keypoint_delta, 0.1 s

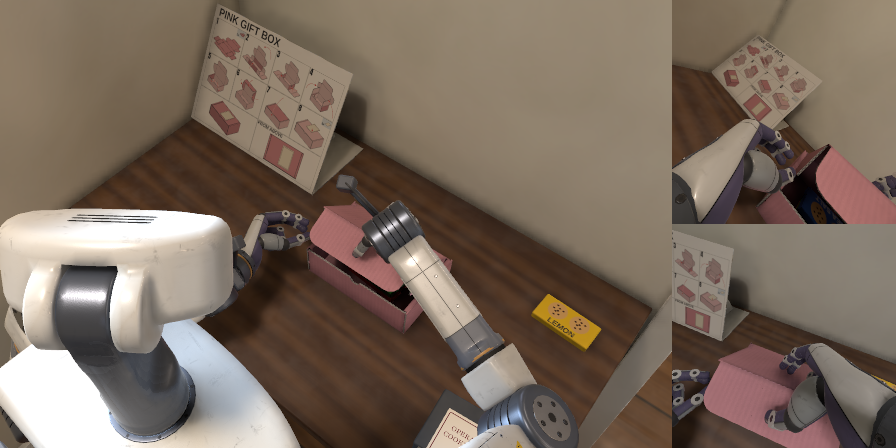R 53 943 699, -39 91 17, 62 12 78, 63, tips 15 8 125, 24 86 126, 6 87 125, -10 40 66, -21 39 60. L -74 995 758, 90 31 30, 30 3 -95, 10, tips 15 -35 125, 24 -60 125, 6 -59 126, -10 -40 66, -21 -39 59. Base. Camera 1866, -1 79 61, 100 1 0

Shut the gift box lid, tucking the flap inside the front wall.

R500501501503501502497500495t500500500i500500500m500498500r500500500l500500500 L505480537488533491495530482t501496499i500502500m500502499r500500499l500500500 B500500500
